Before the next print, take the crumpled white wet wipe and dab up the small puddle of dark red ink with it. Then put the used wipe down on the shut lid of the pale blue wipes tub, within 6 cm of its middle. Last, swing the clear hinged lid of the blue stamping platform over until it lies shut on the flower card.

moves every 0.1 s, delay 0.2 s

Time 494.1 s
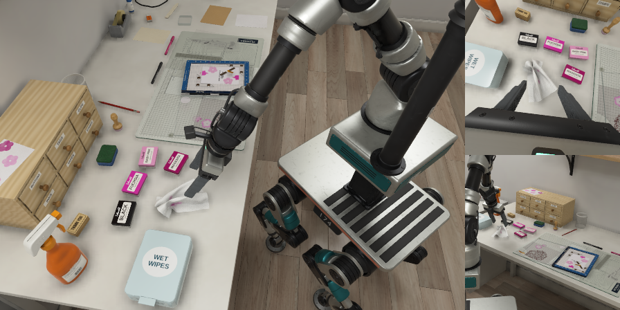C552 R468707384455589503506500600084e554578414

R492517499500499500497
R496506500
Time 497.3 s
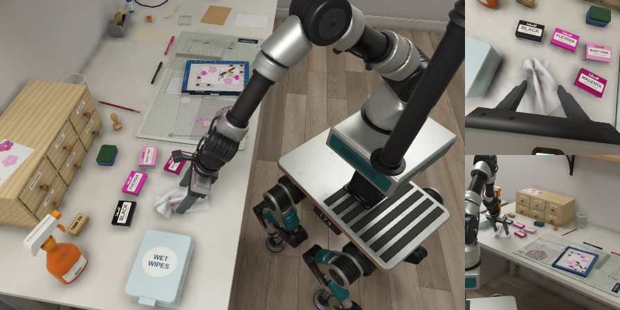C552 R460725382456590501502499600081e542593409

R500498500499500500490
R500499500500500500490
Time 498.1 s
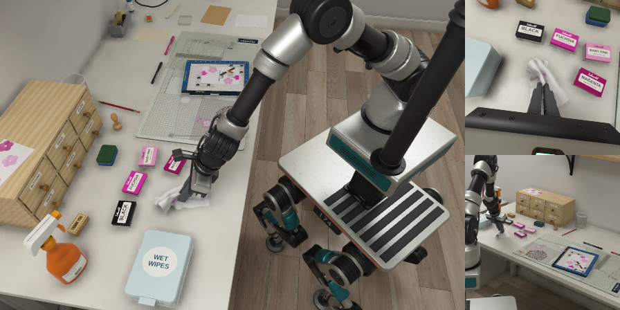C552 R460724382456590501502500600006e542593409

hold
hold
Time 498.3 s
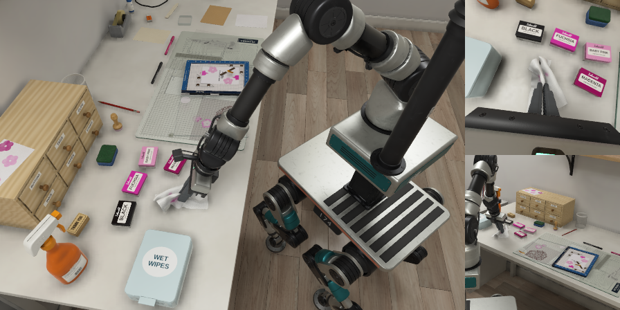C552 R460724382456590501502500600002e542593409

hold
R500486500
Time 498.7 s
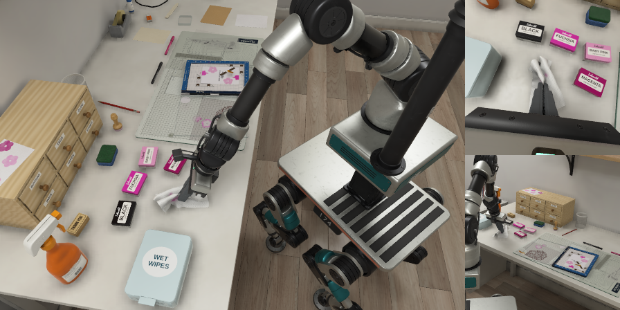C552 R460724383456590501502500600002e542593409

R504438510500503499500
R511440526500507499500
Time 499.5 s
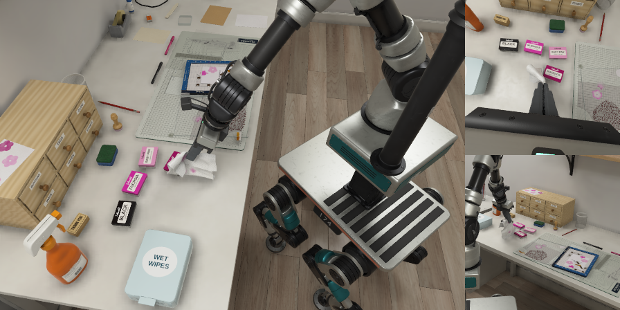C552 R469698404458590508520500598002e557575425

R533501578500519498500
R533501577500519498500
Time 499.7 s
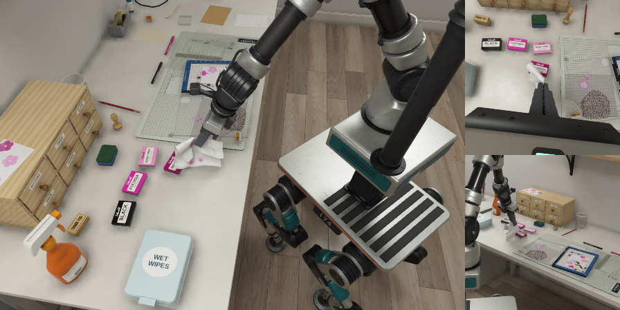C552 R473698413459591511527501596002e561571428

R532503575500518498500
R529512569500517498500
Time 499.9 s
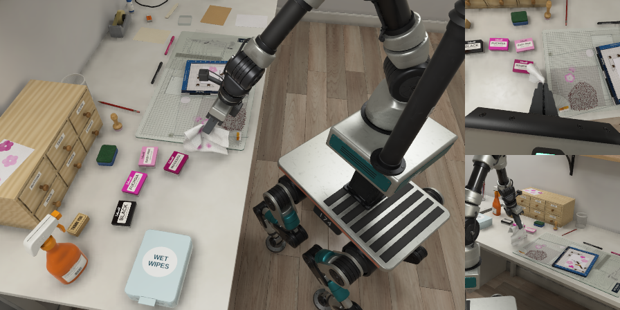C552 R480698430462591516540501592002e565569431

R525523558500514498500e495504506
R517534538
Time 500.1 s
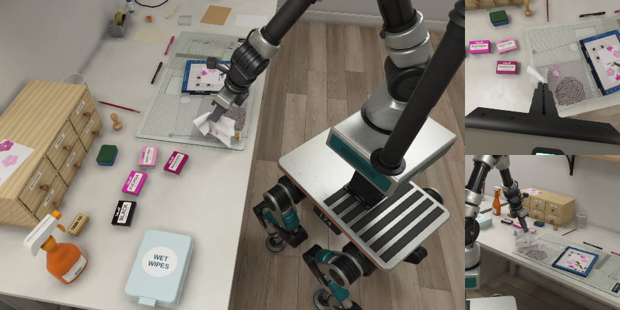C552 R485698442465592519549501587002e568567434

R509539520
R503534506500502500500
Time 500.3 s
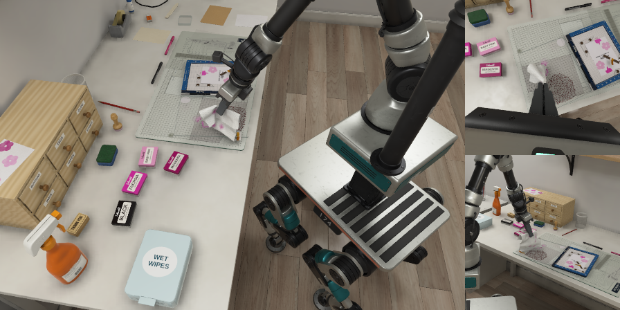C552 R489702452468592522556500583002e568567436

R501527501
R500520500
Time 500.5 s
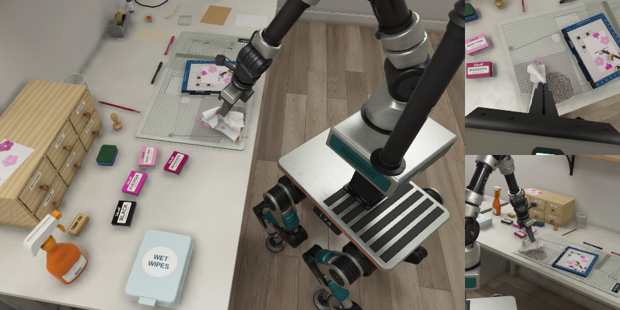C552 R491709454468592522558500582002e564570435

R500519500
R499518500
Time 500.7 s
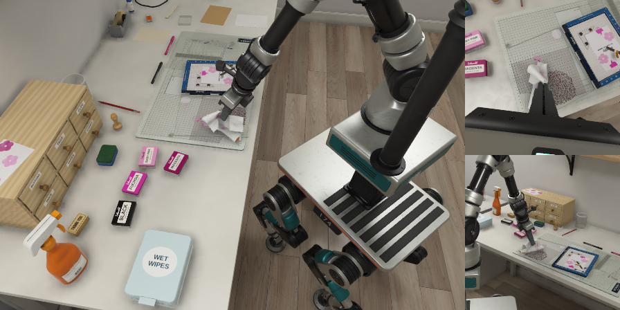C552 R491713455468592522558500581002e560572433

R499518500
R500517500
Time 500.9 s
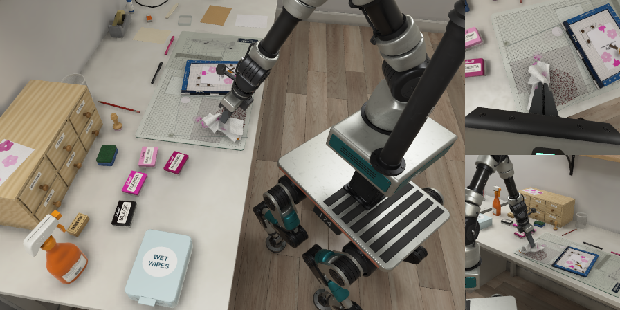C552 R491716455468592522558500581002e558574430

R500516499
R500511499
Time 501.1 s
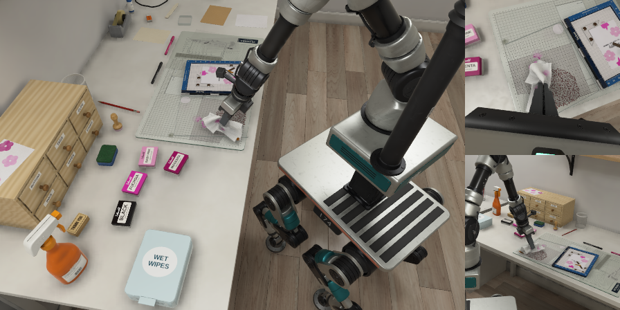C552 R491719455468592522558500581002e555576428

hold
hold
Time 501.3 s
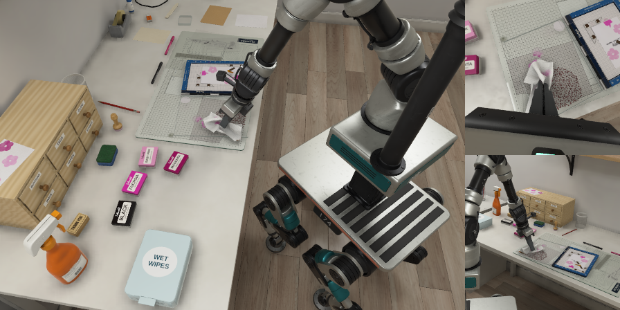C552 R491722455468592522558500581002e553578424

hold
hold
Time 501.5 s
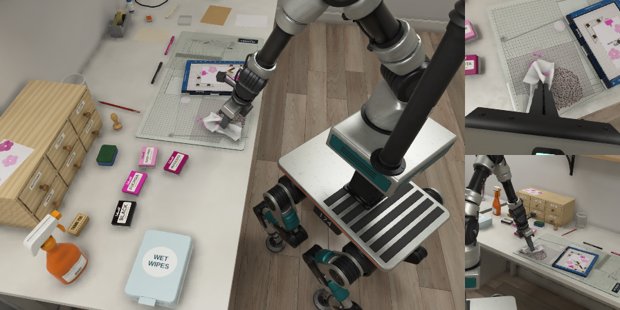C552 R491722454468592523558500581002e552579422

hold
hold
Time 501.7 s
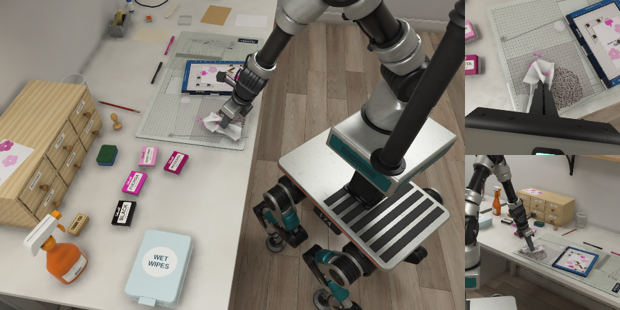C552 R491722454468592523558500581002e552579422

hold
hold
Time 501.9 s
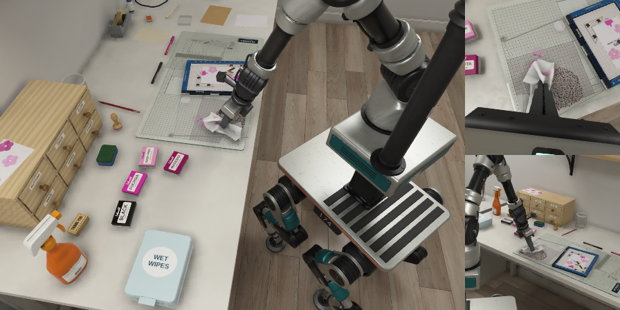C552 R491722454468592523558500581002e552579422

R505495503
R509489507
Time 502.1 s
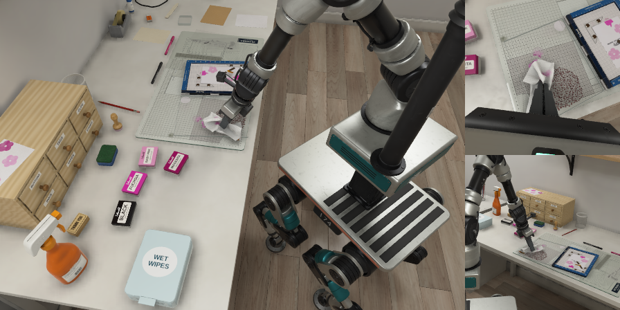C552 R491722454468592523558500581002e552579422

R512494509
R512502509
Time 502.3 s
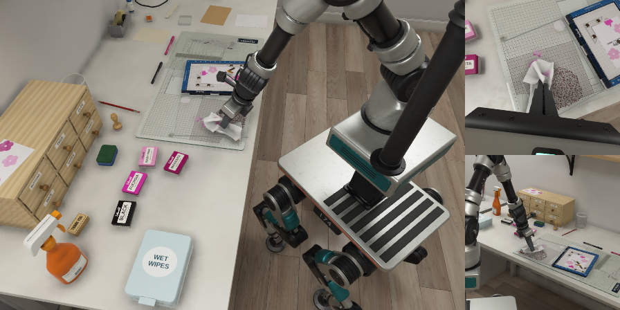C552 R491722455468592523558500581002e552579422

R509508506
R505505505
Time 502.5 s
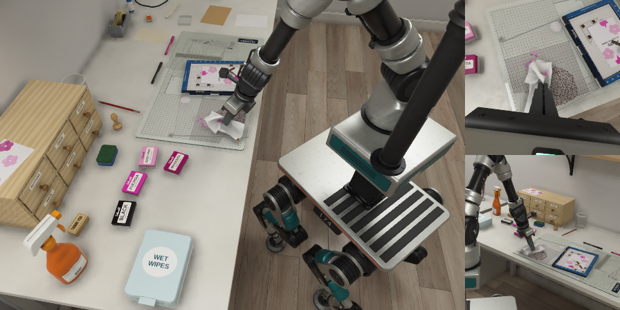C552 R493720456468592522558501581002e554577424

R501496509
R498490515
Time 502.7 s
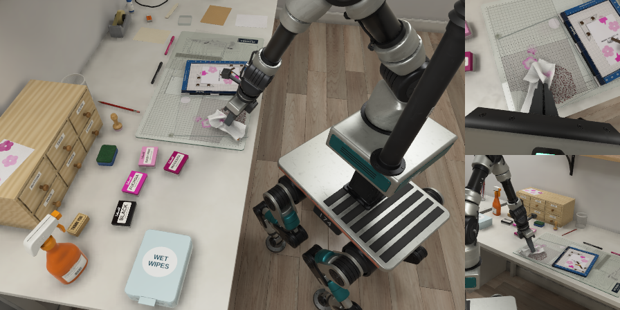C552 R495722457468592522558500581002e553578421

R496494520
R495503522
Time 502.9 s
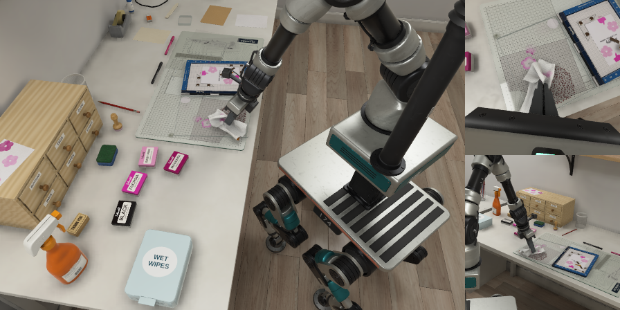C552 R495721459468592523558500581002e553578420

R496509515
R499507509
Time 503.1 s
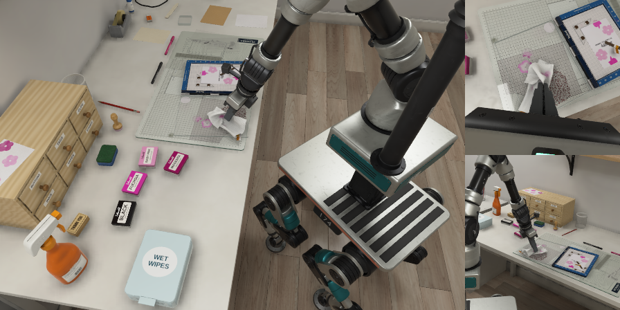C552 R494720462468592522558500581002e555577427

R505496504
R512490504
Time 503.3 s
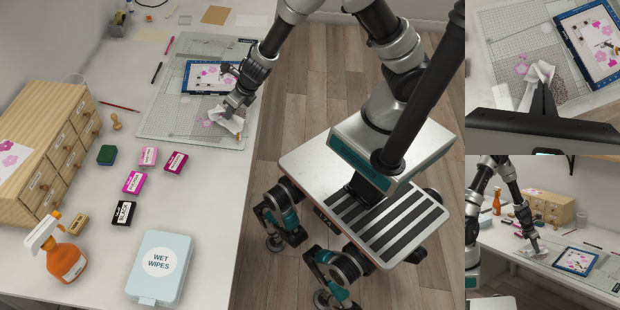C552 R494722465468592522558500581002e553578429

R517495505e503497479
R518504505
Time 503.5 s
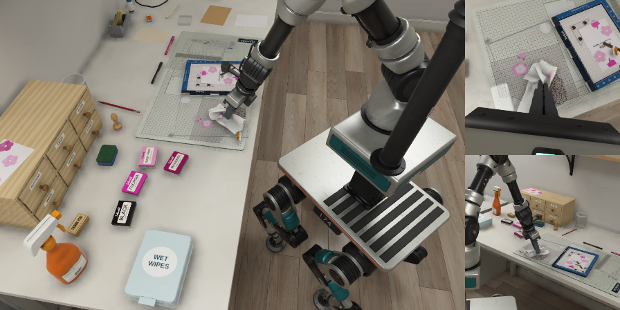C552 R495721465468592522558500581002e553578428

R513509503
R507506503501500500500
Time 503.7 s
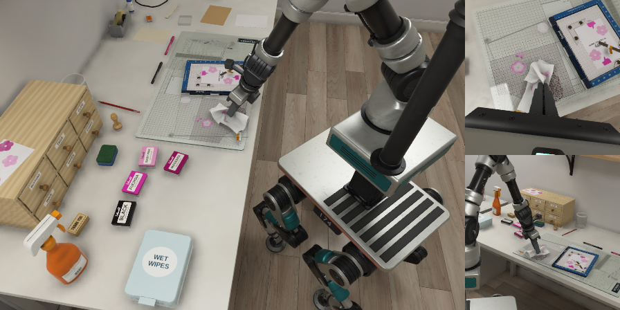C552 R498720466468592522558501581002e554577427

R503496507
R502490511
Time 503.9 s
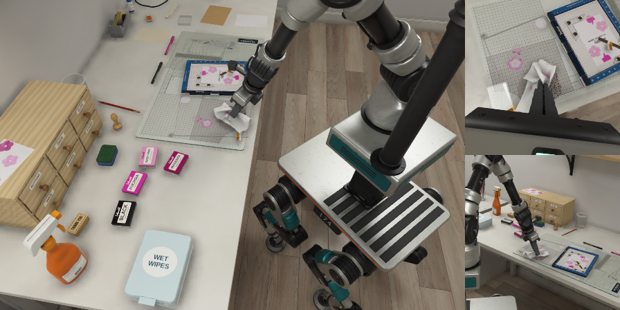C552 R499721467468592522558501581002e552579420

R502494516
R502504516
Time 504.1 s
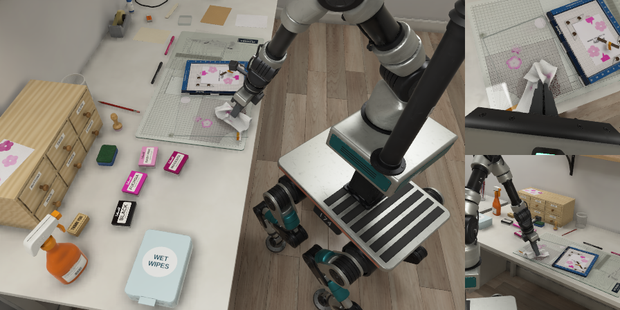C552 R500721468468592523558500581002e552579419

R502509512
R501506508
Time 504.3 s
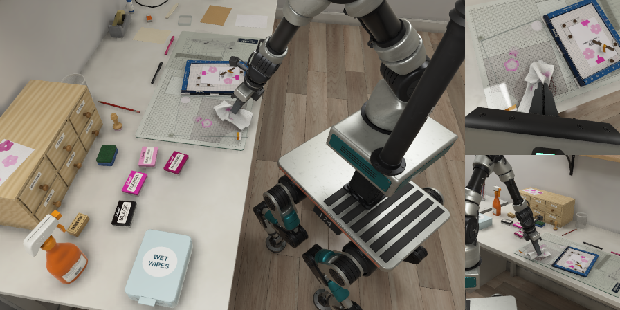C552 R500720470468592523558500581002e553578422

R503496507
R505490509
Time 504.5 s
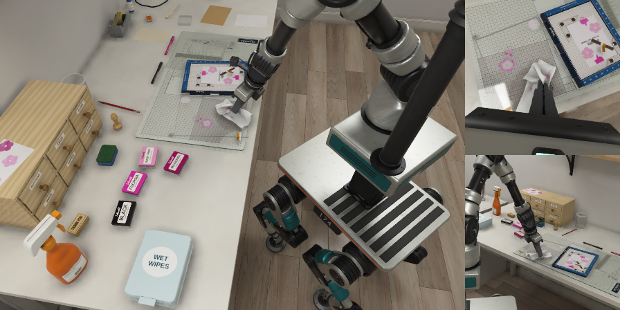C552 R501722472468592523558500581002e551579422

R508495511
R509504511
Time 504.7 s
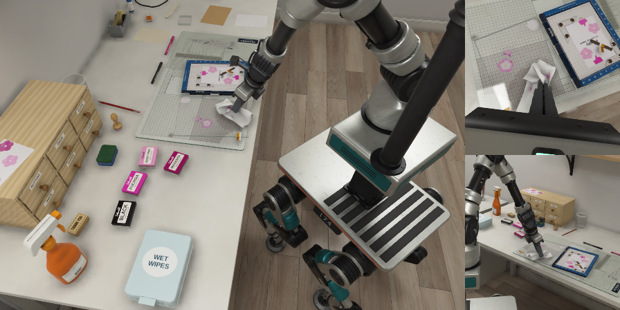C552 R501722473468592523558500581002e551580422

R507510508
R503506504
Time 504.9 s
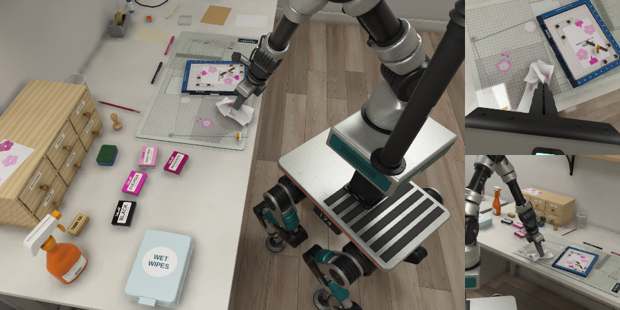C552 R503720475468592523558500581002e553578424

R501491502
R501477500e527476520
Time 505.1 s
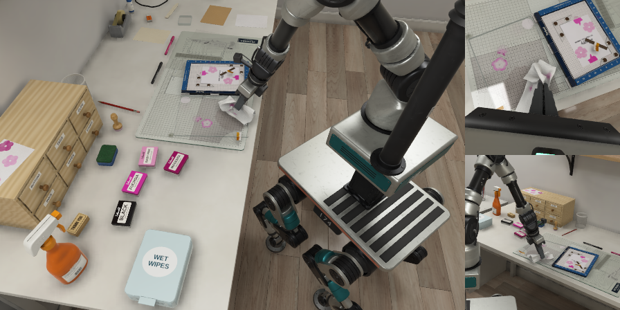C552 R504722477468592523558500581002e551580423

R499468499e534471520
R498466498e530476504
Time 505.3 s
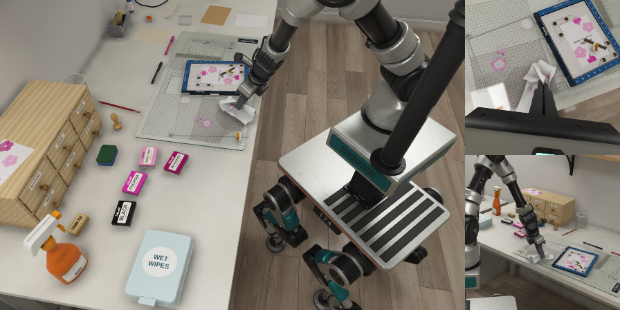C552 R504720477468592523558500581002e551580423

R497468496e522484485
R497469496e517490474
